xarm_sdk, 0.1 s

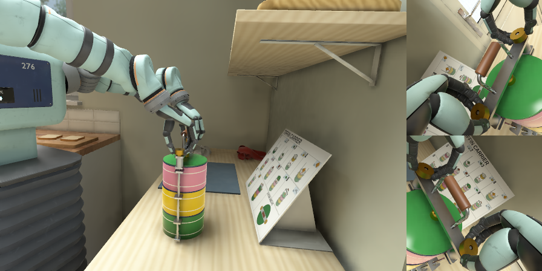R 497 126 1117, -1 0 -100, 81 58 0, 17, tips 11 26 103, 21 56 105, 5 55 104. L 454 267 1117, -1 1 -100, -100 9 1, 19, tips 13 -25 104, 20 -56 105, 5 -56 104. Base. Camera 768 -348 1259, -39 90 -19, 91 41 4
right.set_servo_cartesian([496.7, 126.2, 1116.7, -179.7, -0.2, 125.6])
right.set_gripper_position(179)
right.move_thumb(11.0, 26.0, 103.2)
right.move_index(20.7, 56.0, 104.7)
right.move_middle(5.2, 55.0, 104.3)
left.set_servo_cartesian([454.2, 266.8, 1117.1, 179.4, 0.3, -95.1])
left.set_gripper_position(198)
left.move_thumb(12.7, -24.7, 103.7)
left.move_index(20.1, -56.3, 105.3)
left.move_middle(5.3, -55.8, 104.4)
base.move(0.0, 0.0, 0.0)

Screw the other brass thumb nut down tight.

right.set_servo_cartesian([496.8, 126.8, 1118.2, -179.7, -0.1, 98.1])
right.set_gripper_position(21)
right.move_thumb(16.0, 52.0, 92.2)
right.move_index(17.7, 42.0, 100.7)
right.move_middle(4.2, 42.0, 99.3)
left.set_servo_cartesian([454.3, 267.2, 1117.4, 179.5, -0.3, -122.6])
left.set_gripper_position(37)
left.move_thumb(14.8, -41.7, 97.7)
left.move_index(18.9, -43.5, 102.3)
left.move_middle(4.4, -47.0, 101.5)
base.move(0.0, 0.1, 0.0)
